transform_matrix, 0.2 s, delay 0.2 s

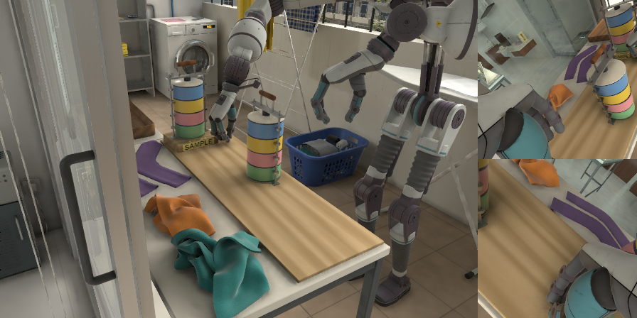R 702 -276 39, -20 -4 -98, 96 20 -20, 0, tips 21 48 153, 33 67 154, 9 66 155. L 672 243 286, 0 0 -100, -86 50 0, 40, tips 22 -28 153, 34 -88 155, 9 -88 154. Base. Camera 1352 904 621, -46 -77 -45, -86 51 1
right matrix: -0.200 0.959 -0.201 0.702 0.980 0.196 -0.039 -0.276 0.002 -0.205 -0.979 0.039; gripper: 0.000; thumb: 0.021 0.048 0.153; index: 0.033 0.067 0.154; middle: 0.009 0.066 0.155
left matrix: -0.503 -0.864 0.001 0.672 -0.864 0.503 -0.001 0.243 0.000 -0.002 -1.000 0.286; gripper: 0.040; thumb: 0.022 -0.028 0.153; index: 0.034 -0.088 0.155; middle: 0.009 -0.088 0.154
base: 0.000 0.000 0.000

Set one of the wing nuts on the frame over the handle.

right matrix: -0.198 0.960 -0.201 0.702 0.980 0.194 -0.039 -0.277 0.001 -0.204 -0.979 0.080; thumb: 0.023 0.063 0.148; index: 0.032 0.059 0.151; middle: 0.008 0.058 0.151
left gripper: 0.028; thumb: 0.022 -0.034 0.153; index: 0.034 -0.081 0.155; middle: 0.009 -0.082 0.154
